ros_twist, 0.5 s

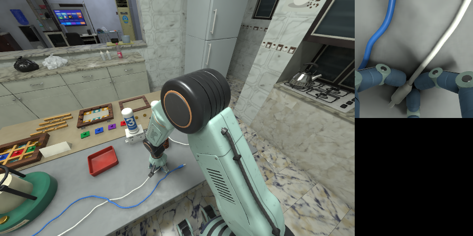R 371 136 -2, 0 0 -100, 93 37 0, 14, tips 0 -20 132, 8 5 132, -14 7 132. Base. Camera 50 175 678, 66 -31 -68, -42 -91 0

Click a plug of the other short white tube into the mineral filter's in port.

twist: {linear: {x: 0.000, y: 0.000, z: 0.000}, angular: {x: 0.00, y: 0.00, z: 0.00}}
gripper: {position: 0.011}
thumb: {thumb_x: 0.000, thumb_y: 0.000, thumb_z: 0.000}
index: {index_x: -0.007, index_y: -0.004, index_z: 0.000}
middle: {middle_x: 0.000, middle_y: 0.000, middle_z: 0.000}
cmd_vel: {linear: {x: 0.000, y: 0.000}, angular: {z: 0.000}}
